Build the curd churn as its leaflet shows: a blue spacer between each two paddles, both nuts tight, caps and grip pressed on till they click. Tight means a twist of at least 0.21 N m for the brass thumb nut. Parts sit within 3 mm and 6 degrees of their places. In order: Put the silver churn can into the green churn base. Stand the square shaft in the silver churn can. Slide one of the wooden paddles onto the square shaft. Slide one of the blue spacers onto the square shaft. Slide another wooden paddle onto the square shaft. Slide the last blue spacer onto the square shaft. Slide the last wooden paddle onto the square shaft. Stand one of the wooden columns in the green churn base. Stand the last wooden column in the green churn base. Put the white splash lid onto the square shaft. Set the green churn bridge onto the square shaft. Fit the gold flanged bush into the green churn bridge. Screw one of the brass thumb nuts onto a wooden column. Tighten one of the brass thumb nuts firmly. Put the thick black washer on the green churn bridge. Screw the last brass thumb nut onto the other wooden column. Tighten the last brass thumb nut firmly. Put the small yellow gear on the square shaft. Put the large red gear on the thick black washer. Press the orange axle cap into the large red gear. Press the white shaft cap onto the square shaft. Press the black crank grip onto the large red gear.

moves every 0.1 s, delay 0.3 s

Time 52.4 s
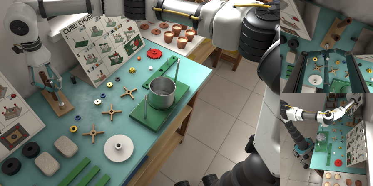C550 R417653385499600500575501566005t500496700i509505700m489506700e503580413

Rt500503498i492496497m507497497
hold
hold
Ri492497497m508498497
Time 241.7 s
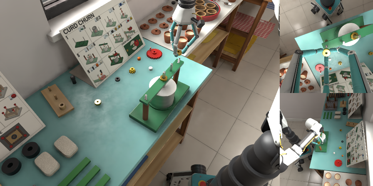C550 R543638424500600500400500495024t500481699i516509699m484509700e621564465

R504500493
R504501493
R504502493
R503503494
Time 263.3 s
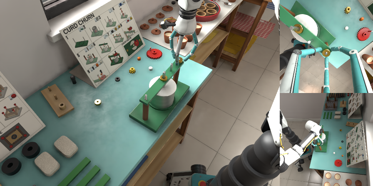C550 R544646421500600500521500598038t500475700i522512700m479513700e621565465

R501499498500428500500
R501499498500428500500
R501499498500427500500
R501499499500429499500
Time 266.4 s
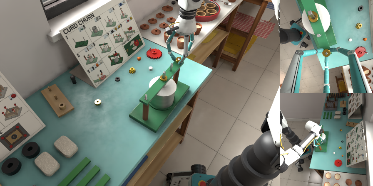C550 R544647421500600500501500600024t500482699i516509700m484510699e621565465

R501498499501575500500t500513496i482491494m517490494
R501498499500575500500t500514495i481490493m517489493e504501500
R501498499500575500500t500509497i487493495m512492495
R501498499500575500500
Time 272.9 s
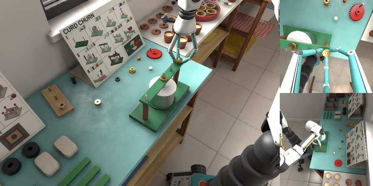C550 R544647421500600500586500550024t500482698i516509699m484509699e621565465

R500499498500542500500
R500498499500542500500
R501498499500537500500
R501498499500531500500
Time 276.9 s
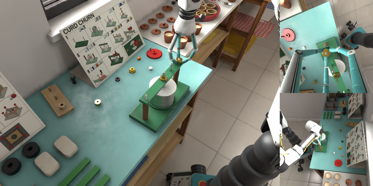C550 R544647421500600500502500400023t500482698i516508699m485509699e621565465

R501498499500508500500
R501498499500509500500
R501499499500500500500
hold
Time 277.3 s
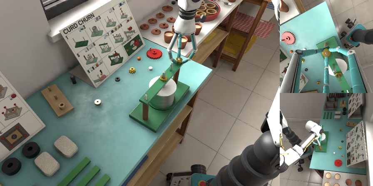C550 R544647421500600500494500400023t500482698i516507699m485510699e621565465

Ri461489483m529475484
hold
hold
R501499499500506500500
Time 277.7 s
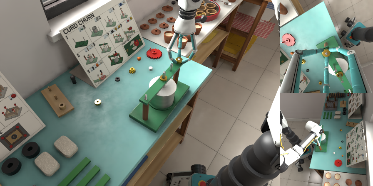C550 R544647421500600500492500400023t500482698i516507699m485510699e621565465

R501499499500511500500
R501499499500516500500
R501499499501517500500
R500499499501513500500
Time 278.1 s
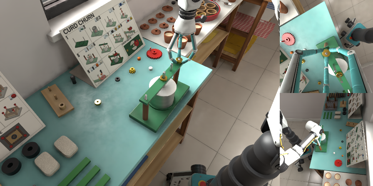C550 R544647421500600500493500400023t500482698i516508699m485509699e621565465

Rt500522492i461489482m530474483
hold
hold
Ri460491482m529473483
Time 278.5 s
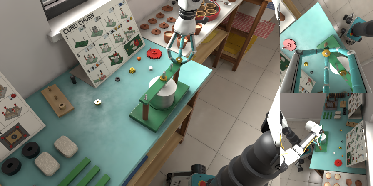C550 R544647421500600500476500403023t500482698i516507699m485510699e621565465

hold
Rt500517495i469492488m523481489
Rt500506498i489497497m508493497
Rt500499500i501500500m499500500
Rt500499500i500501500m499500500
R501499498t500498500i500501500m498500500
Rt500498500i500501500m498500500
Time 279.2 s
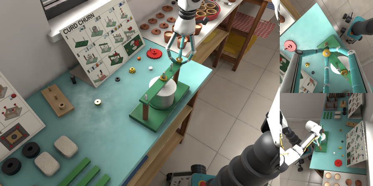C550 R544647421500600500474500403025t500481698i518507699m485512699e620565465

Rt500497500i501502500m497501500
Rt500499500
Ri502502500m498501500
Rt500499501i502502500m498500500
Rt500497501m498500500
Ri501502500
Rm499500500
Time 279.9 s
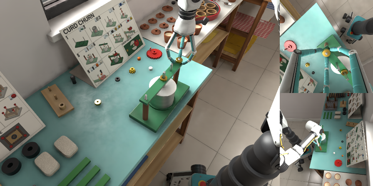C550 R544647421500600500474500403033t500478698i521510699m480513699e620565465

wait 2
R501488499
R500478499
R494473500500498500500
R485476501500496500500
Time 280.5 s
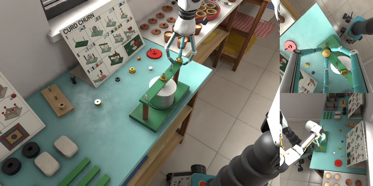C550 R544646421500600500474500403037t500475699i522513699m479513699e620565465

R470487503500492500500
R457499505500488500500
R448513506500486500500
R443523507500485500500
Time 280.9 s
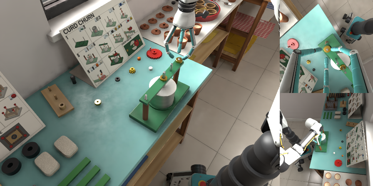C550 R540639422500600500478500403037t500475699i522513699m479513699e617566465

R442530507500485500500
R442534507501485501500
R442536507501485501500e455523493
R443537507501486501500
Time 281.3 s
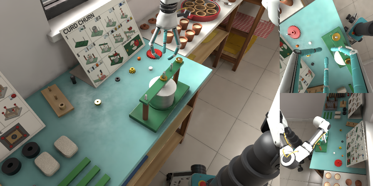C550 R523645425501600499493499400037t500475699i522513699m479513699e601574466

R443537508501486501500
R443538508501486501500
R443538507501486502500
R444539507501486502500
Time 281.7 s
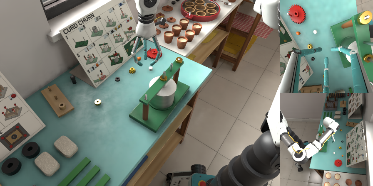C550 R505657427501600500509499400037t500475699i522513699m479513699e585582463

R446539507501485502500
R450539507500486501500
R460536505501488501500
R471530503501492501500
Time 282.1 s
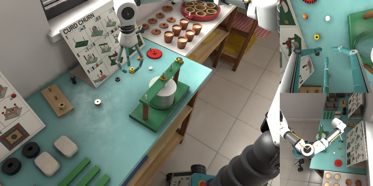C550 R488668430501600500523499403037t500475699i522513699m479513699e574588458

R484520502
hold
R499503500500499501500
hold
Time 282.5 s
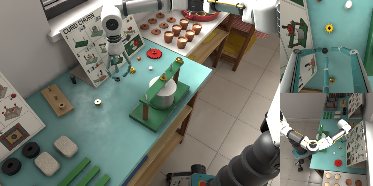C550 R476680432501600500534500406037t500475699i522513699m479513699e562594452

hold
hold
R501503498
R501508497
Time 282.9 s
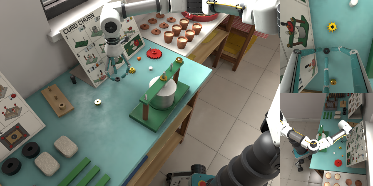C550 R474681432500600500536500407037t500475699i522513699m479513699e561595451

R501511497
R500511498501500501500
R500507499
hold
hold
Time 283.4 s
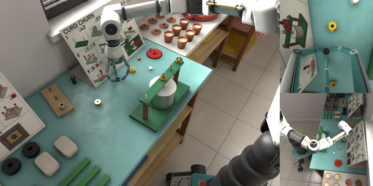C550 R474685432500600500536500407037t500475699i522513699m479513699e561597450

R501499499500500500500t500502500i498499500m501499500
Rt500504500i496498500m503498500
Ri496498500
Rt500504500i496498500m503498500
Rt500504500i496498500m503498500
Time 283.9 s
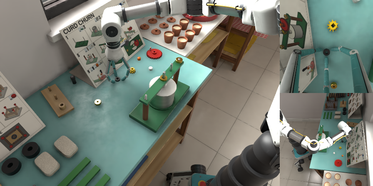C550 R474686432500600501536501407036t500477699i522512699m479512699e561597450

Rt500504500i496498500m503498500
Rt500504500i496498500m503498500
Rt500504500i496498500m503498500
Rt500501499i497498499m502499499
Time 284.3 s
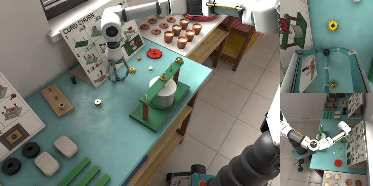C550 R474686432500600500536500407025t500482699i517510699m483510699e561597450

Rt500505498i492495497m507496497
Rt500509497i487492495m512493495
Rt500510497i487492495m513492496
hold
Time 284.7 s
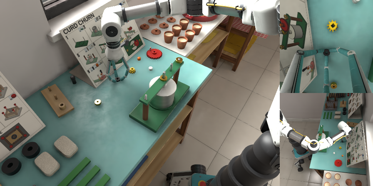C550 R474686432500600500536500407022t500484699i515509699m485509699e561597450

hold
R505488497500499500500
R511477494500497500500
R522464489500492500500
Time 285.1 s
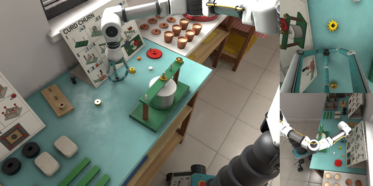C550 R474686432500600500536501407020t500484699i514508699m486509699e561597450

R533457484500488500500
R542453480500486500500
R547452478500485500500
R549452477500484499500
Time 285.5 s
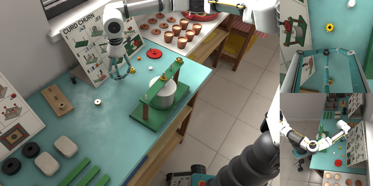C550 R478679430499600500540501408020t500484699i514508699m486509699e563595452

R550453477500484499500
R550453477500484499500
R550453477500484499500
R550452477500484499500
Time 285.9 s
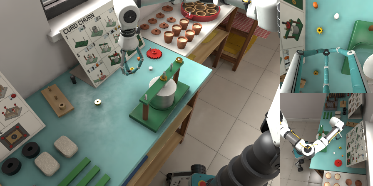C550 R492664424499600501555502416020t500484699i514508699m486509699e573588458

R549452477500484499500
R549453477499484499500i489492496m511492496
R550456476499483499500
R552464476500482498500
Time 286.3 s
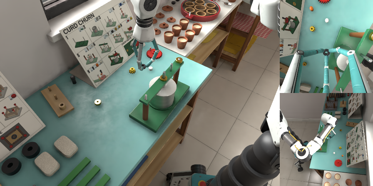C550 R509648416498600501570502429020t500484699i514508699m486509699e585580463

R552473476500482499500
R546485479500485499500
R538495482500489499500
R525500488
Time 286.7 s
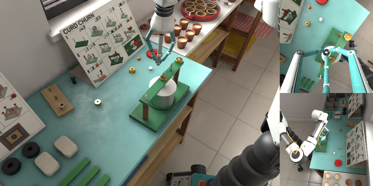C550 R525636409498600501582502443020t500484699i514508699m486508699e593575465

hold
Rt500510497m511491496
hold
hold
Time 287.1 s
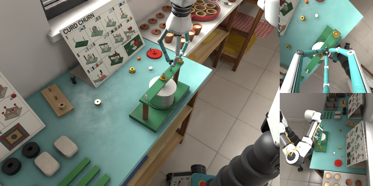C550 R535635404499600501587501451020t500484699i514508699m486508699e598574465

hold
R501499499
R500499501
R500500504
R499500505
R499501506
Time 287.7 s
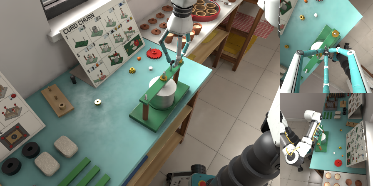C550 R535635404499600500587501451020t500484699i514508699m485508699e598574465

R499501505
R500503504500500499500
R500504502
R501505501
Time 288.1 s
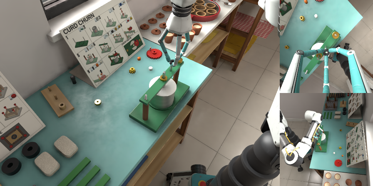C550 R535635406499600500587501451020t500484699i514508699m485508699e599573466

R501506499
R501506499i490491496m511491495
R501506498
R500506498
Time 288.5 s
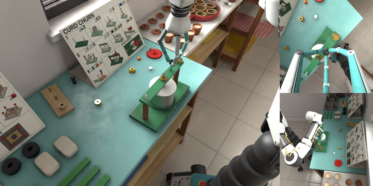C550 R535637407500600500587500451020t500484699i514508699m485508699e600573466

R501506498
R501506498
R501506499
R501506499
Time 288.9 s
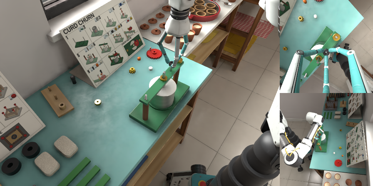C550 R535639407500600500587500451020t500484699i515508699m486508699e600574466

R501506499
R501506498
R501506498
R501506498
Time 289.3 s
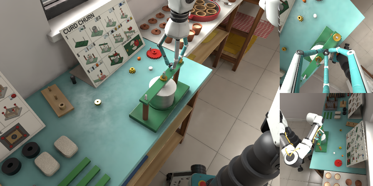C550 R535641407500600500587500451020t500484699i515507699m486508699e600574466

R501506499
R501506499
R501506499m510491496
R500506498
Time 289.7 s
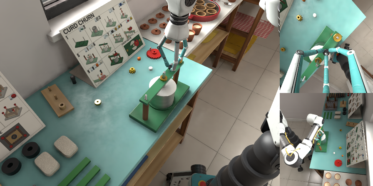C550 R535644407500600500587500451020t500484699i515507699m486508699e600575466

R500506498
R501505498
hold
hold
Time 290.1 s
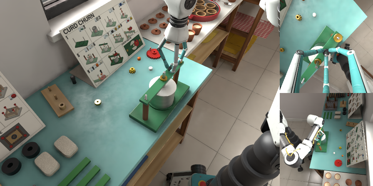C550 R535646407500600500587500451020t500484699i515507699m486508699e601575466

R501499499
hold
hold
Rt500505498i495496498m505495498
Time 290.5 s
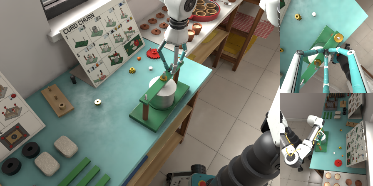C550 R535647407500600500587500451020t500484699i515507699m486508699e601575466

Rt500499500i500499500m500500501
Ri501500500m499501500
Rt500499500i501501500m499501500
Rt500499500i502501500m498501500
Rt500498500i502502500m497501500
Ri502502500
Ri502501500m497501500
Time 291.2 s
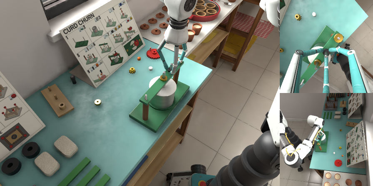C550 R535647407500600500587500451024t500481699i516508699m484509699e601575466

R501492498i502501500m498501500
R500479498
R499468498t500499500
R498463498500499501500m500501500
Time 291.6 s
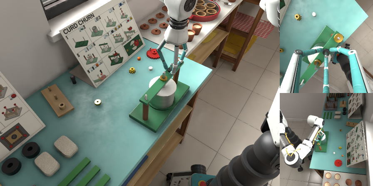C550 R535647407500600500587500451029t500479699i519510699m481510699e601575466

R491467497500492500500t500498500i500501500e493494501
R478474495500481500500
R462486492500468500500t500498500i501501500m498501500
R447498490500457500500
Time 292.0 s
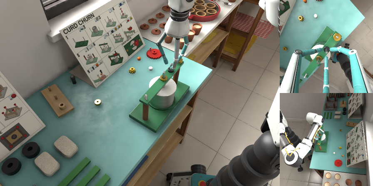C550 R534639407500600500588500452031t500478699i520510699m481511699e600574466

R439510488500451500500t500498500i502501500
R435520487500450500500
R435528487501451500500m499501500
R436533487501453501500
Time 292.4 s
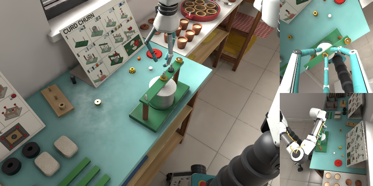C550 R519635405500600499600500491035t500476699i521512699m479512699e584577463

R438536487500454501500t500499500i501501500
R439538487500455501500e458515477
R439539488500456502500t500499500i501501500m499501500
R439540489500456502500
